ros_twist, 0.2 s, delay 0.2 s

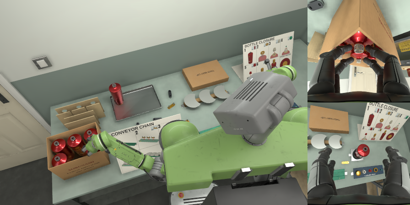R 553 -374 360, 64 -14 -75, 13 -95 29, 126, tips 18 -74 147, 18 74 147, -18 74 147, -18 -74 147. L 313 652 213, 32 53 -78, -86 51 -1, 30, tips 18 23 146, 18 -23 146, -18 -20 146, -18 20 146. Base. Camera -209 272 1297, 58 -1 -82, -9 -99 -6

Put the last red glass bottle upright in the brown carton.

right_twist: {linear: {x: -0.002, y: 0.000, z: 0.001}, angular: {x: 0.00, y: 0.00, z: 0.00}}
right_gripper: {position: 0.126}
right_thumb: {thumb_x: 0.000, thumb_y: 0.000, thumb_z: 0.000}
right_index: {index_x: 0.000, index_y: 0.000, index_z: 0.000}
right_middle: {middle_x: 0.000, middle_y: 0.000, middle_z: 0.000}
right_ring: {ring_x: 0.000, ring_y: 0.000, ring_z: 0.000}
left_twist: {linear: {x: 0.060, y: -0.018, z: 0.133}, angular: {x: -0.01, y: 0.00, z: -0.11}}
left_gripper: {position: 0.037}
left_thumb: {thumb_x: 0.000, thumb_y: 0.019, thumb_z: 0.003}
left_index: {index_x: 0.000, index_y: -0.022, index_z: 0.003}
left_middle: {middle_x: 0.000, middle_y: -0.034, middle_z: 0.002}
left_ring: {ring_x: 0.000, ring_y: 0.034, ring_z: 0.002}
cmd_vel: {linear: {x: 0.000, y: 0.000}, angular: {z: 0.00}}
